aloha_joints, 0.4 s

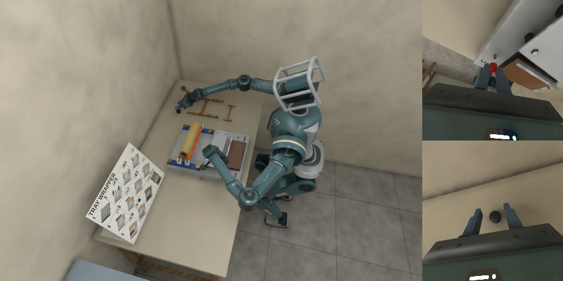R joints 89 12 -106 39 -110 36 45, 791 -167 62, 76 1 -65, 0 -100 -2, 48. L joints 89 68 -85 112 -65 103 -109, 333 279 95, -40 -17 -90, 39 -92 0, 16. Torso joints 287. Base. Camera 155 1038 1334, 20 -59 -78, -96 -27 -5
[1.561, 1.183, -1.491, 1.950, -1.127, 1.798, -1.910, 0.15, 1.549, 0.218, -1.847, 0.673, -1.919, 0.632, 0.777, 0.43, 0.287, 0.000, 0.000, 0.000]

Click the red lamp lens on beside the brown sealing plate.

[1.560, 1.177, -1.542, 1.954, -1.149, 1.751, -1.922, 0.08, 1.549, 0.219, -1.847, 0.674, -1.920, 0.633, 0.778, 0.43, 0.287, 0.000, 0.000, 0.000]
